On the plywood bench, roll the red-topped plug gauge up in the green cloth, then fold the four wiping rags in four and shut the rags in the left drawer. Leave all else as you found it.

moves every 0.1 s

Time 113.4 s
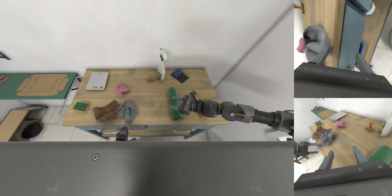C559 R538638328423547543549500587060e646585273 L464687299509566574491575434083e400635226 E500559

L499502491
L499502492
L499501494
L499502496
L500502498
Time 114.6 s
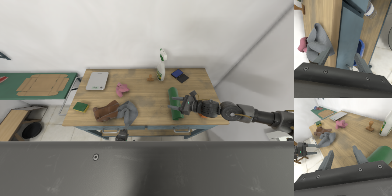C559 R538638328423547543549500587060e646585273 L464686296510566575492576435071e399634224 E500559

L499502498497500500486
L500496505
L501494506499500500488
L501492507
L501492506499500500489
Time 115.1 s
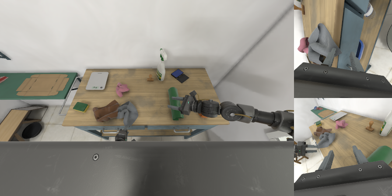C559 R538638328423547543549500587060e646585273 L464685296510567573491574433045e399634225 E500559

L500493505
L500493505500500500489
L500494504
L501495504500500500488
L501495504
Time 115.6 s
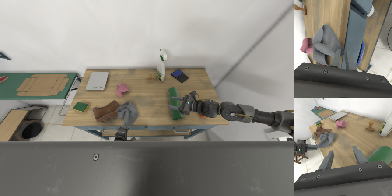C559 R538638328423547543549500587060e646585273 L464682299510568573491574433010e400635226 E500559

L501495505500500500496
L500495504
L500496503500500500495
L500498502
hold
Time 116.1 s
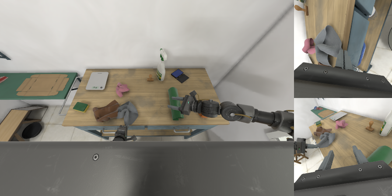C559 R538638328423547543549500587060e646585273 L464679300510568573491573433001e401635226 E500559

L500499501
hold
hold
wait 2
L500498500
L500494501e504501493
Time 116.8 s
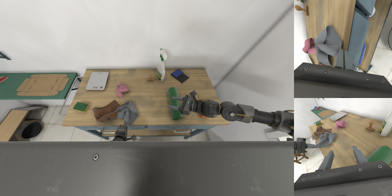C559 R538638328423547543549500587060e646585273 L464679301510568573491574433001e401635226 E500559

L500488502e508501488
L500482504e510501488
L500477506e514502488
L500474510e517504489
L502472517501501498500e514505500
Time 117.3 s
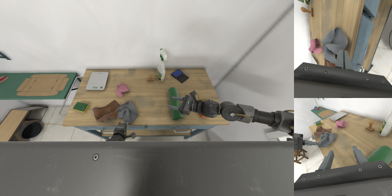C559 R538638328423547543549500587060e646585273 L465670303510568573491573433001e406636221 E500559

L505471524501503496500
L508473530500505494500
L510475533500507492500
L511476536501507491500
L512476535501508490500
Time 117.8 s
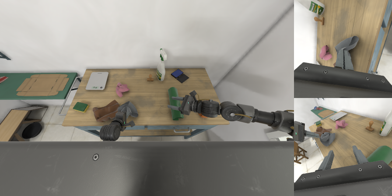C559 R538638328423547543549500587060e646585273 L468656318523565572494575434001e401636237 E500559

L513477533500508490500
L512478531499508491500
L511478529499507492500
L510477528499507492500
L510474526499506493500
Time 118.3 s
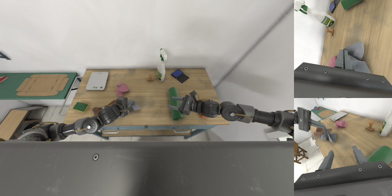C559 R538638328423547543549500587060e646585273 L475644335540559570497577436001e379615274 E500559

L509471525498505494500
L508468524498505495500
L507467524499504496500e498454544
L507467522499504497500
L508465522499504497500
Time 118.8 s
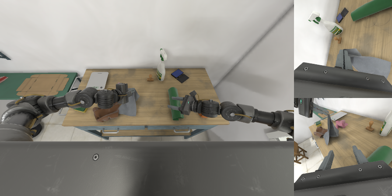C559 R538638328423547543549500587060e646585273 L479628347550556566499576436001e376593297 E500559

L508464521499503497500
L508463520500502497500
L508462519500502497500
L507462518500502497500
L507460517500502498500
